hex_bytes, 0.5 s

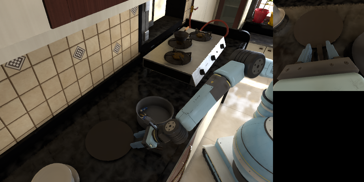R -7 779 538, -76 61 22, 28 0 96, 50. Camera 825, 0 65 76, 100 0 0

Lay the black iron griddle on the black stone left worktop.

99E8054A280080080061E
